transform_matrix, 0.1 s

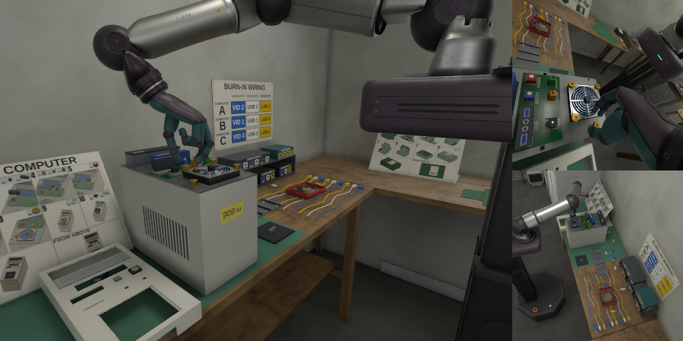R 458 267 295, 1 1 -100, -60 -80 -1, 25, tips 15 27 124, 23 66 125, 6 67 125, -10 41 66, -21 40 59. Base. Camera -26 614 422, 63 -73 -26, -76 -65 0
matrix: 0.797 -0.604 0.011 0.458 -0.604 -0.797 0.010 0.267 0.002 -0.015 -1.000 0.295; gripper: 0.025; thumb: 0.015 0.027 0.124; index: 0.023 0.066 0.125; middle: 0.006 0.067 0.125; ring: -0.010 0.041 0.066; little: -0.021 0.040 0.059
base: 0.000 0.000 0.000

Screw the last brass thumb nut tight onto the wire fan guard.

matrix: 1.000 0.007 0.006 0.442 0.007 -1.000 0.002 0.273 0.006 -0.002 -1.000 0.295; little: -0.021 0.039 0.060
